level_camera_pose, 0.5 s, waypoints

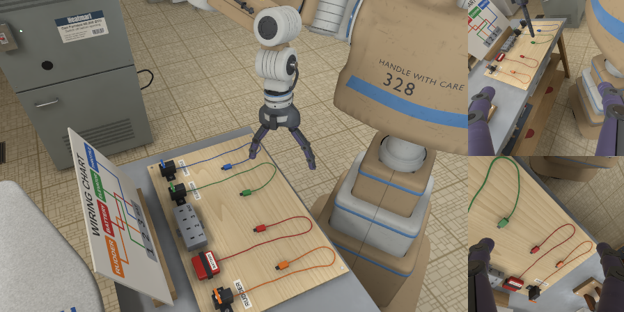R 97 637 598, 9 97 -20, 90 -17 -40, 126, tips 0 -74 146, 0 74 147. L 473 488 430, -71 58 39, 62 26 74, 126, tips 0 75 146, 0 -74 147. Base. Camera 779, -2 72 69, 100 2 0
R524659400509597480590483460126t500500500i500500500 L618622357429558539562526574126t500500500i500500500 B500500500

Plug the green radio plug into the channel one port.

R513659401483598487557499418126 B500500501
